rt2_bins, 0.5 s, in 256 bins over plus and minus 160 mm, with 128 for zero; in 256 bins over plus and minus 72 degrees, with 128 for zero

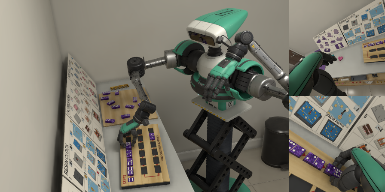R 537 -66 38, 5 1 -100, 88 -48 4, 25, tips 15 28 124, 24 68 126, 6 68 126, -10 43 55, -22 42 51. L 340 332 419, 3 -1 -100, -100 -1 -3, 96, tips 15 12 123, 21 -106 124, 4 -106 125, -13 -107 122, -28 -104 102. Base. Camera 1133 1118 992, -46 -76 -46, -84 54 -7

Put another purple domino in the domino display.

0 126 122 148 128 128 126 157 128 124 128 128 132 128 128 131 127 128 125 136 128 126 134 128 128 128 128 128 128 0 128 128 128 128 128 128 128 128 128 128 128 128 128 128 128 128 128 128
